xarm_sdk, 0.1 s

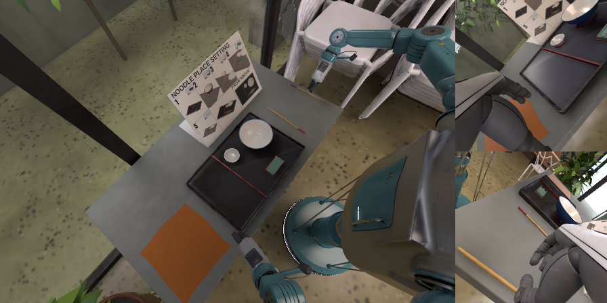R 411 -474 857, 1 1 -100, 22 98 1, 10, tips 17 29 106, 18 63 107, 6 44 74. L 385 290 954, 0 0 -100, -92 38 0, 96, tips 15 12 123, 21 -106 124, 4 -106 125. Base. Camera 417 288 1681, 24 -33 -91, -89 -46 -6
right.set_servo_cartesian([410.5, -473.8, 856.9, 179.5, 0.2, 167.4])
right.set_gripper_position(84)
right.move_thumb(17.2, 28.8, 106.2)
right.move_index(17.8, 62.7, 107.4)
right.move_middle(6.0, 43.9, 73.6)
left.set_servo_cartesian([385.1, 290.5, 954.5, -180.0, 0.0, -112.6])
left.set_gripper_position(850)
left.move_thumb(15.2, 12.0, 123.1)
left.move_index(21.2, -105.7, 124.2)
left.move_middle(4.1, -106.2, 125.3)
base.move(0.0, 0.0, 0.0)

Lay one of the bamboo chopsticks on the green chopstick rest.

right.set_servo_cartesian([409.4, -478.2, 856.1, 179.7, 0.2, 169.9])
right.set_gripper_position(67)
right.move_thumb(17.3, 30.3, 105.6)
right.move_index(17.9, 61.5, 107.8)
right.move_middle(6.0, 43.8, 73.0)
left.set_servo_cartesian([385.0, 290.6, 954.5, -180.0, 0.0, -112.6])
base.move(0.1, 0.0, 0.0)
